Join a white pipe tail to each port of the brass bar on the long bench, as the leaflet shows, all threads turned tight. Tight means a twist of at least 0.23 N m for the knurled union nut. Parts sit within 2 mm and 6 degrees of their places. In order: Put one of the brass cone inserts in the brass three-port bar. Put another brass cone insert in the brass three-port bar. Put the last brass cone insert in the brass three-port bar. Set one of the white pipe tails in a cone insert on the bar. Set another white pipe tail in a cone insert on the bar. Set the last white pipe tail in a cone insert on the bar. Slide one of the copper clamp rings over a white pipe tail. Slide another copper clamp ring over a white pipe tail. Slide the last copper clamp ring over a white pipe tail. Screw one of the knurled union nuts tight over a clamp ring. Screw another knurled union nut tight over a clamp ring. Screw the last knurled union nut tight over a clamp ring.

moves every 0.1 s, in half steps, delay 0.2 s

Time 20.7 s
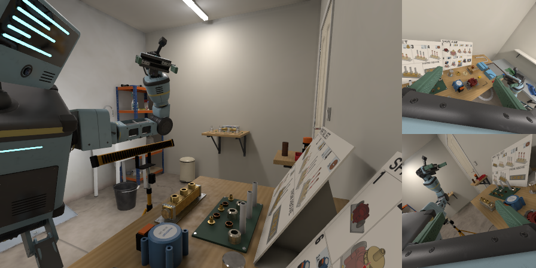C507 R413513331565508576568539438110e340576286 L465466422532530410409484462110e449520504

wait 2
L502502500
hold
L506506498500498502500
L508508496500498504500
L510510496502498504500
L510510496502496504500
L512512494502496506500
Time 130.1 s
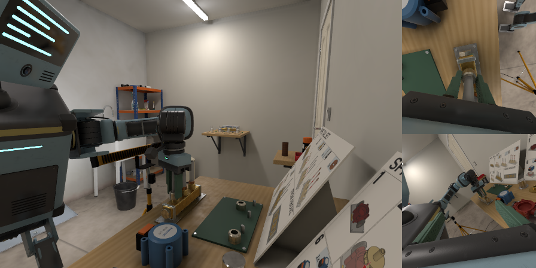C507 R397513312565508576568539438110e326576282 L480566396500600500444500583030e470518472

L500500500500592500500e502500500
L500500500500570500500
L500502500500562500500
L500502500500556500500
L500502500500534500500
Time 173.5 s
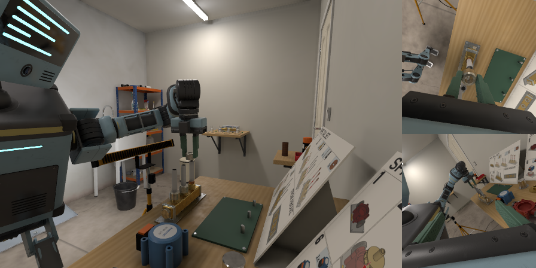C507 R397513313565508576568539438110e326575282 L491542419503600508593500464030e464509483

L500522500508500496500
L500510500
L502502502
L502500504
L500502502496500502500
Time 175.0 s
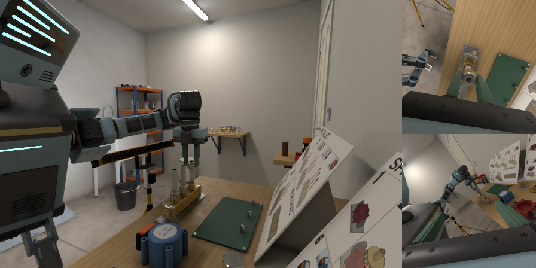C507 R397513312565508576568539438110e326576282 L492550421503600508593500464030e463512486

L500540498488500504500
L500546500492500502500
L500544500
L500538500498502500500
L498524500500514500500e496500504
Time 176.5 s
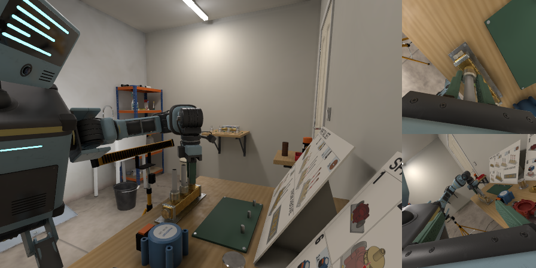C507 R397513312565508576568539438110e326575282 L492564420500600500521500402030e461517490

L502510502500608500500e496498502
L500510500502610500500e500496500
L500504500502608500500e500498500
L500502500502606500500
L500502500502606500500
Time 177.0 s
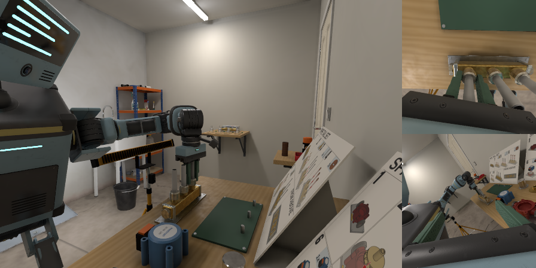C507 R397513312565508576568539438110e325575282 L492565421500600500432500427030e460517490

L500502500502608500500
L500502500500608500500
L500502500500606500500
L500502500500606500500e498496500
L500502500500606500500
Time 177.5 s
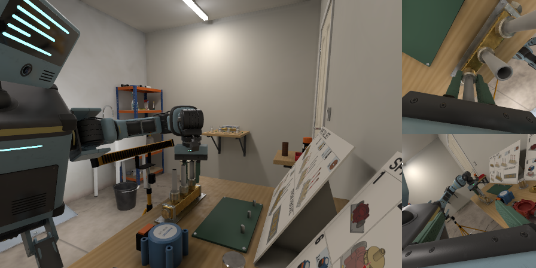C507 R397513312565508576568539438110e325575282 L492565421500600500401500516030e461518490

L500502500500606500500
L500502500500606500500
L500502500500606498500
L500502500502606498500
Re500500498 L500502498502606500500e500494498
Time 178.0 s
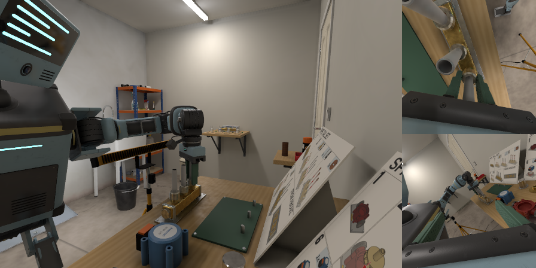C507 R397513312565508576568539438110e325575282 L492565421500600500458500591030e461518490

L500502498502608500500
L500502500500608500500
L500502500502606500500
L500502500502598500500
L500502498500562500500
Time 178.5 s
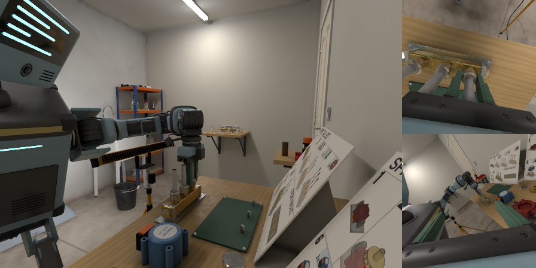C507 R397513313565508576568539438110e325575282 L492565421500600500552500585030e460518490

L500500498500524500500
hold
hold
L500500500500500500510
L500498500500492500509
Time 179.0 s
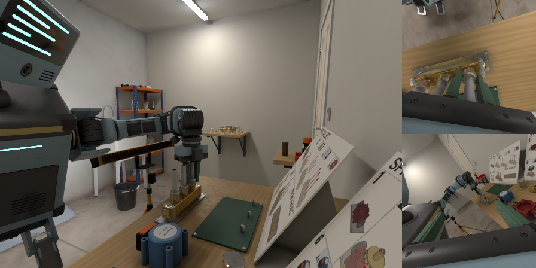C507 R397513313565508576568539438110e325575282 L492565421500600500580500560030e461518490

L500498500500454500500
L500498500500414500500e498494500
L500500500500396500500
L500500500498392500500
L500502500498390500500
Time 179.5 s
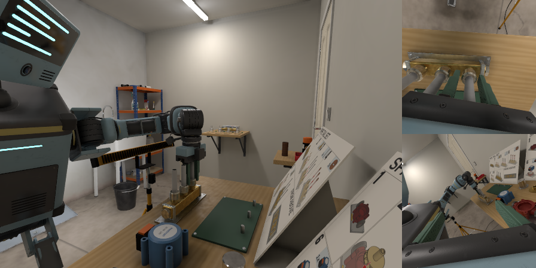C507 R397513312565508576568539438110e325575282 L492565420500600500549500587039e461518490

L500500500500390500500
L500500500500390500500
L500500500500390500500e498494500
Re504504500 L500500500498390500500
L500498500498392500500e498496498
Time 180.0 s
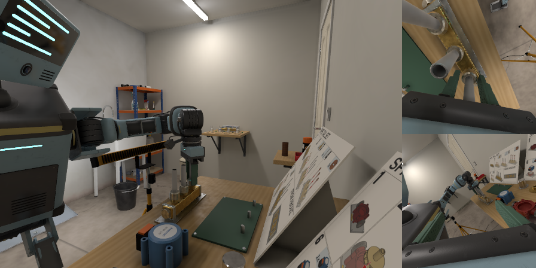C507 R397513312565508576568539438110e325575282 L492565420500600500452500588039e461518490

L500500502500392500500
L502498500500390500500
L500502500500390500500
L500500500498390500500
L500500500498392500500
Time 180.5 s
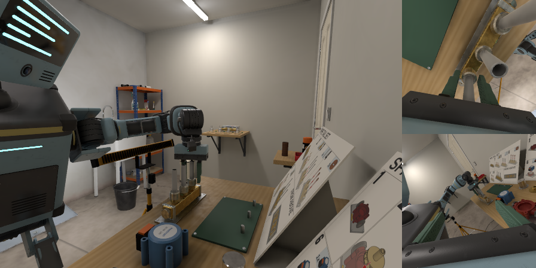C507 R397513312565508576568539438110e326576282 L492565421500600500400500506039e461518490

L500500500500392500500e498494500
L500500500500390500500
L500500500500390500500
L500502500500390500500
L500500500500390500500
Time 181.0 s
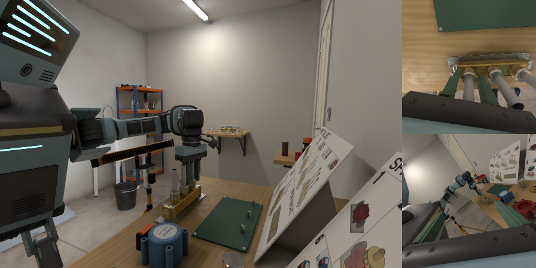C507 R397513312565508576568539438110e326575282 L492565420500600500442500419039e461517490

L500500500498390500500
L500500500498392500500e496496502
L500500500500392500500
L500498500500390500500
L500500500500390500500
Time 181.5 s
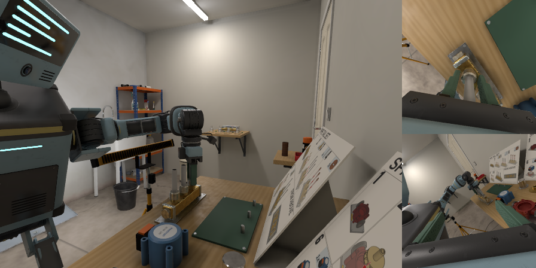C507 R397513313565508576568539438110e326576282 L492565421500600500538500407039e460518490

L500500500500390500500
L500500500500392500500e498494500
L500500500498398500500
L500500500498436500500
L500502500500476500500
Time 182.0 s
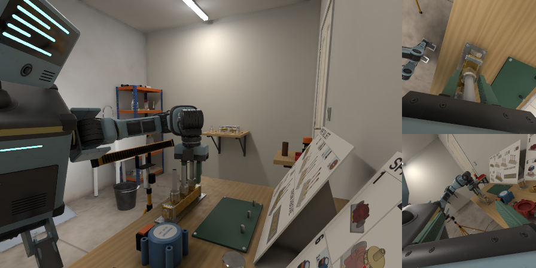C507 R397513312565508576568539438110e326576282 L492565421500600500598500482039e461517490

L500500500
hold
L500500500500500500481
L500500500
hold
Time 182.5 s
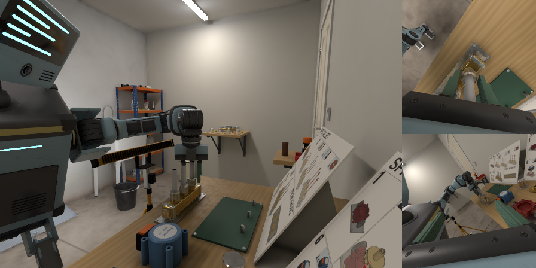C507 R397513312565508576568539438110e326576282 L492565420500600500600500502039e460517490

hold
L500500500500508500500
L500500500500546500500
L500500500500586500500
L500500500500606500500
L500500500500608500500
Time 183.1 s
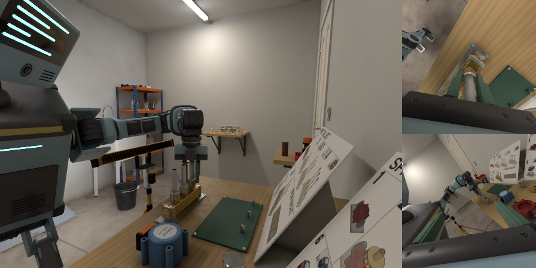C507 R397513312565508576568539438110e326576282 L492565420500600500599500488029e461517490

L500500500500608498500e498496498
L500500500500610498500
L500500500502610500500
L500500500502610500500
L500500500500610498500
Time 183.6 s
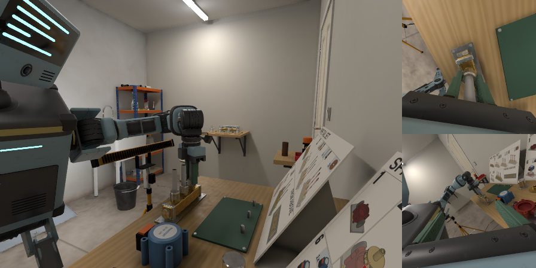C507 R397513312565508576568539438110e326576282 L492565421500600500544500410029e460517490

L500500500500610498500
L500500500502610500500e498494500
L500500500502610500500
L500500500500610500500
L500500500500604500500
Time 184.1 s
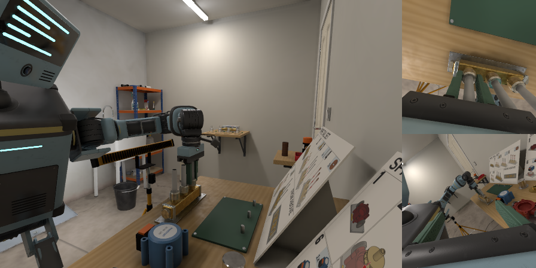C507 R397513313565508576568539438110e326576282 L492565421500600500447500415029e461518490

L500500500502580498500
L500500500500552498500
L500500500500538500500
L500500500500536500500
L500500500500536498500
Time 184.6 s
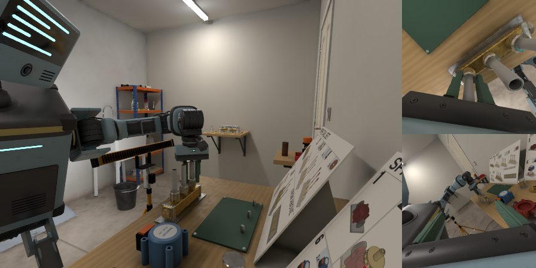C507 R397513312565508576568539438110e326576282 L492565421500600500402500478029e461518490

L500500500500542498500
L500500500500566498500e498494498
L500500500502592498500
L500500500502606498500
L500500500500604500500
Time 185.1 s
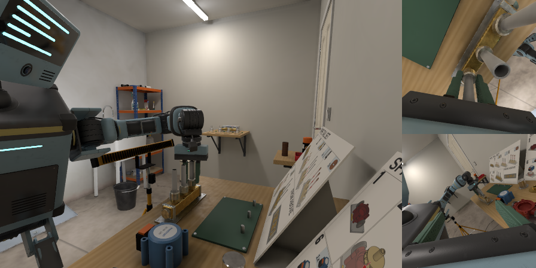C507 R397513312565508576568539438110e326575282 L492565421500600500402500521029e461518490

L500500500500580500500
L500500500500554500500
L500500500500540500500
L500500500500536500500
L500500500500536500500
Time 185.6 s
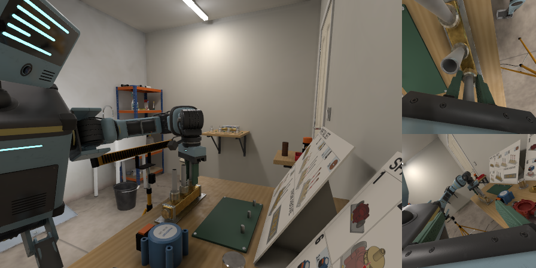C507 R397513312565508576568539438110e326575282 L492565421500600500446500584029e461518490

L500500500500540500500
Re500500498 L500500500500564500500e500494500
L500500500500592500500
L500500500502606500500
L500500500502604500500
